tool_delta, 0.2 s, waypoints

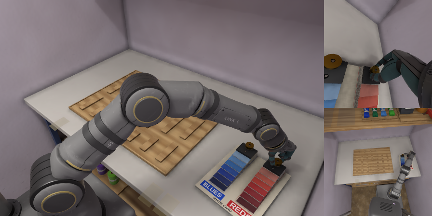R 332 595 477, -1 100 0, 97 0 23, 11, tips 12 24 104, 13 56 105, 6 38 52. Base. Camera 651, -2 62 79, 100 4 0

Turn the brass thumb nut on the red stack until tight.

R500500500499499527489t505517494i502484495m500500500 B500500500
